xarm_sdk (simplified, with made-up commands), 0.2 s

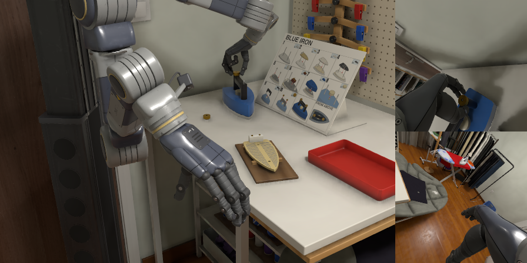R 302 -419 1040, 0 0 -100, 94 -34 0, 96, tips 15 -12 123, 21 106 124, 4 106 125, -13 107 122, -28 104 102. L 263 636 948, 0 0 -100, 98 -18 0, 26, tips 14 -26 124, 23 -68 125, 6 -66 125, -10 -43 56, -22 -42 51. Base. Camera 394 -1030 1441, -16 90 -41, 99 16 -4
right.set_servo_cartesian([302.1, -419.4, 1040.2, 179.8, 0.0, 70.1])
right.set_gripper_position(850)
right.move_thumb(14.9, -12.0, 123.1)
right.move_index(21.1, 105.6, 124.2)
right.move_middle(3.9, 106.3, 125.3)
right.move_ring(-12.5, 106.7, 121.6)
right.move_little(-28.2, 104.4, 102.2)
left.set_servo_cartesian([262.8, 636.4, 948.1, -179.9, 0.0, 79.5])
left.set_gripper_position(233)
left.move_thumb(13.6, -25.6, 124.2)
left.move_index(23.5, -67.6, 125.5)
left.move_middle(6.0, -66.3, 125.2)
left.move_ring(-10.0, -42.7, 55.9)
left.move_little(-21.8, -42.0, 50.5)
base.move(0.0, 0.0, 0.0)

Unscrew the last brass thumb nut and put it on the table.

right.set_servo_cartesian([302.0, -419.6, 1040.1, 179.8, -0.1, 70.1])
left.set_servo_cartesian([263.4, 635.8, 948.2, -180.2, 0.5, 60.0])
left.set_gripper_position(272)
left.move_thumb(14.3, -23.5, 124.2)
left.move_index(23.5, -69.8, 125.5)
left.move_middle(6.0, -69.6, 125.2)
left.move_ring(-10.0, -40.7, 61.9)
left.move_little(-21.8, -40.0, 54.5)
